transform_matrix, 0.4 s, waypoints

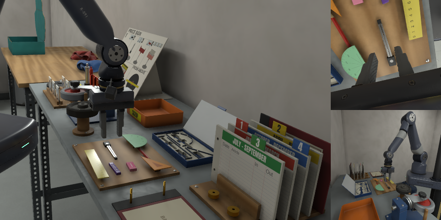R 334 246 58, 0 0 -100, -76 -65 0, 33. Base. Camera 720 -579 426, -26 91 -31, 95 29 5
matrix: 0.651 -0.759 0.003 0.334 -0.759 -0.651 0.003 0.246 0.000 -0.004 -1.000 0.058; gripper: 0.033
base: 0.000 0.000 0.000

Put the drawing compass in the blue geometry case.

matrix: 0.651 -0.759 0.003 0.332 -0.759 -0.651 0.003 0.246 0.000 -0.004 -1.000 0.015; gripper: 0.019
